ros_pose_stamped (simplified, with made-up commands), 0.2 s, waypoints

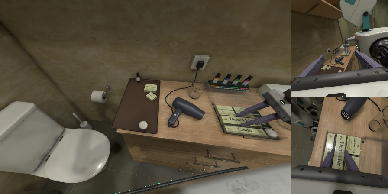R 312 -528 49, 16 35 -92, 95 -30 5, 42. L 250 255 383, 18 -98 -7, -98 -18 -9, 128. Base. Camera 148 -14 487, 66 -11 -74, -17 -99 0
right_pose: {position: {x: 0.3125, y: -0.5278, z: 0.0490}, orientation: {x: -0.786, y: -0.585, z: -0.173, w: 0.097}}
right_gripper: {position: 0.0419}
left_pose: {position: {x: 0.2496, y: 0.2548, z: 0.3834}, orientation: {x: 0.541, y: -0.493, z: 0.544, w: 0.412}}
left_gripper: {position: 0.1280}
base: {forward: 0.0000, left: 0.0000, turn_left: 0.000}

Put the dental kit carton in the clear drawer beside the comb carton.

right_pose: {position: {x: 0.3120, y: -0.5277, z: 0.0464}, orientation: {x: -0.786, y: -0.585, z: -0.173, w: 0.096}}
right_gripper: {position: 0.0470}
left_pose: {position: {x: 0.2497, y: 0.2545, z: 0.3832}, orientation: {x: 0.541, y: -0.492, z: 0.544, w: 0.411}}
base: {forward: -0.0001, left: 0.0000, turn_left: 0.000}
